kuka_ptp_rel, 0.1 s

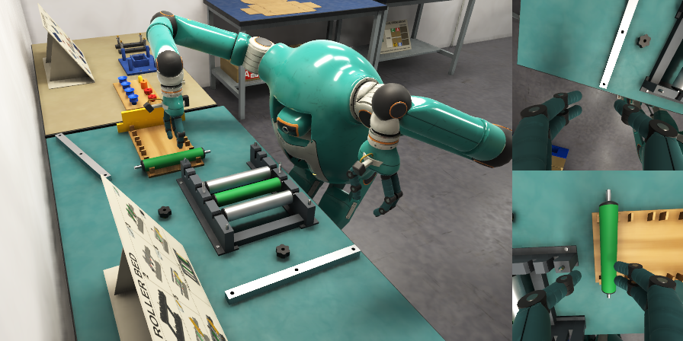R joints 123 73 -84 114 -74 85 -8, 461 -175 114, 0 1 -100, -25 -97 -1, 46, tips 0 -32 145, 12 31 146, -12 31 146. L joints 2 96 52 115 -72 113 -57, 343 437 191, 1 0 -100, 0 -100 0, 46, tips 0 33 146, 12 -30 147, -12 -30 147. Torso joints 389. Base. Camera 1018 825 765, -55 -62 -56, -76 65 2

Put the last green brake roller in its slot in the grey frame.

R: PTP_REL {A1 -0.89, A2 0.87, A3 -0.24, A4 0.26, A5 -0.69, A6 -0.57, A7 -0.81}
R: GRIP(46.2)
